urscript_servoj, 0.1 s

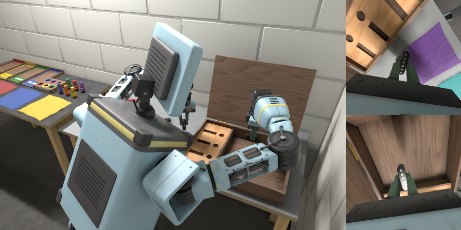R joints 136 34 -98 85 102 -91 -61, 579 -196 155, 0 1 -100, -94 -35 -1, 17. L joints 132 33 -88 116 -78 93 -47, 429 110 150, 0 0 -100, -77 64 0, 17. Torso joints 347. Base. Camera -277 -628 891, 54 63 -56, 74 -67 -3
servoj([2.3735, 0.5960, -1.7093, 1.4806, 1.7829, -1.5899, -1.0561]) # right
rq_move(215) # right
servoj([2.3006, 0.5831, -1.5287, 2.0254, -1.3700, 1.6317, -0.8157]) # left
rq_move(215) # left
set_torso([0.347])
set_base([0.000, 0.000, 0.0000])

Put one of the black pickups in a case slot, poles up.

rq_move(255) # right
servoj([2.3045, 0.5406, -1.5336, 2.0184, -1.3679, 1.6216, -0.6690]) # left
rq_move(255) # left
set_base([0.000, 0.000, -0.0001])
